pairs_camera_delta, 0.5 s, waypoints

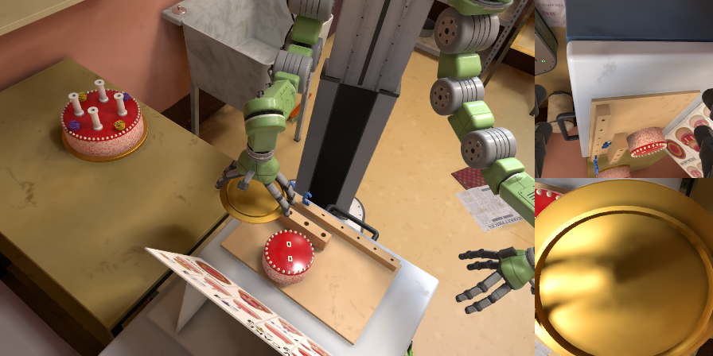R -30 42 1008, -9 64 76, -92 -36 18, 126, tips 19 -89 137, 18 89 136, -18 90 136, -18 -89 136. L 480 248 996, -66 43 62, -40 49 -77, 126, tips 19 74 146, 18 -74 146, -18 -74 146, -18 74 146. Base. Camera 990, 10 -63 -77

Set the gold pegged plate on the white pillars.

R: position x=-112 y=-62 z=+30 rotation rx=-1.2 ry=+7.9 rz=+10.2 thumb thumb_x=-2 thumb_y=+12 thumb_z=+6 index index_x=+1 index_y=-24 index_z=+10 middle middle_x=+1 middle_y=-23 middle_z=+10 ring ring_x=+1 ring_y=+23 ring_z=+10 | L: position x=+0 y=+0 z=+0 thumb thumb_x=+0 thumb_y=+0 thumb_z=+0 index index_x=+0 index_y=+0 index_z=+0 middle middle_x=+0 middle_y=+1 middle_z=+0 ring ring_x=+0 ring_y=-1 ring_z=+0 | base forward=+0 left=+0 turn_left=+0.0
